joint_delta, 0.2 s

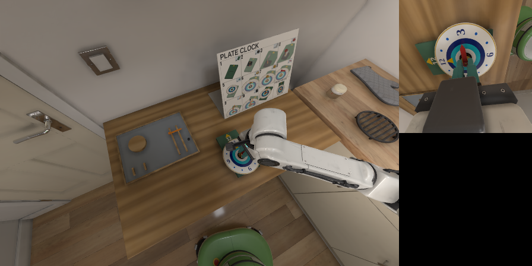R joints 79 56 -121 139 46 -98 140, 635 -23 71, 0 0 -100, -96 -27 0, 13. Torso joints 597. Base. Head -10 64. Camera 503 184 597, 43 -8 -90, -17 -98 0

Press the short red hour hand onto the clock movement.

R503496489492489508496487 B500500500
